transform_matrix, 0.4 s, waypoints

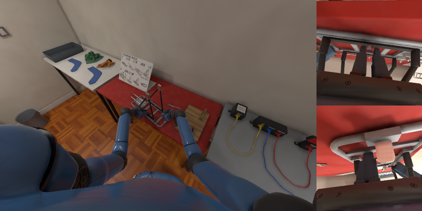R 615 59 24, 38 59 -71, -84 55 0, 0. L 613 208 36, 57 -47 -67, 64 77 0, 16. Base. Camera 102 12 805, 61 10 -78, 17 -99 0
right matrix: -0.390 -0.837 0.383 0.615 -0.595 0.546 0.590 0.059 -0.703 0.002 -0.711 0.024; gripper: 0.000
left matrix: -0.519 0.638 0.569 0.613 0.430 0.770 -0.472 0.208 -0.739 0.000 -0.673 0.036; gripper: 0.016
base: 0.000 0.000 0.000

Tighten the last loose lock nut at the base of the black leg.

right matrix: -0.395 -0.837 0.379 0.615 -0.605 0.547 0.579 0.059 -0.692 -0.001 -0.722 0.017
left matrix: -0.663 0.115 0.740 0.613 0.074 0.993 -0.088 0.209 -0.745 -0.004 -0.667 0.034
base: 0.000 0.001 0.000
